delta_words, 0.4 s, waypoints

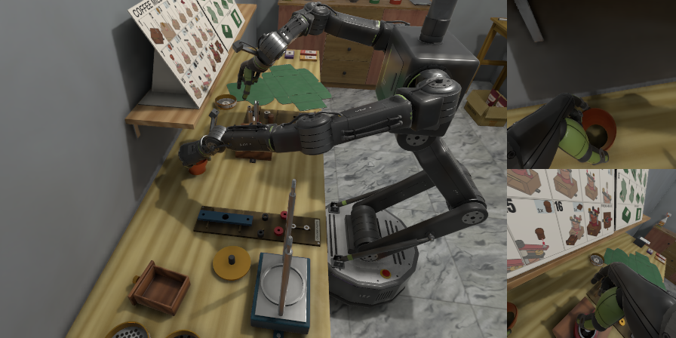R -41 509 997, -29 95 -8, -28 0 96, 42, tips 15 8 125, 15 86 125, 7 43 74, -10 40 66, -21 40 59. L -210 701 854, -1 87 50, 100 -1 2, 55, tips 15 1 125, 15 -94 126, 6 -45 63, -10 -42 57, -22 -41 51. Base. Camera 760, 0 66 75, 100 0 0

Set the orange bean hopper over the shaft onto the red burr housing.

R up 1 tipaway 0 open 1t500500500i500500500m500500499r500500500l499500499 L right 43 up 41 away 1 cw 9 close 14t500486501i500514501m500500500r499499499l500499499 B499500500
